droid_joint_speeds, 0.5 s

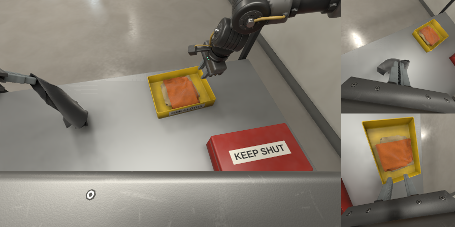R joints 105 24 -113 107 -58 -7 65, 562 -128 211, 28 16 -95, 91 26 31, 31. L joints 35 91 -19 130 -66 7 103, 429 424 315, 47 -35 -81, -53 -85 5, 3. Torso joints 795. Base. Head 0 61. Camera 115 1 672, 48 0 -87, 0 -100 0

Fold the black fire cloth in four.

[0.00, 0.00, 0.00, 0.00, 0.00, 0.00, 0.00, 0.72, 0.43, -0.41, -0.26, 0.02, -0.29, -0.07, 0.10, 1.00, 0.000, 0.000, 0.000, 0.000, 0.00, 0.00]
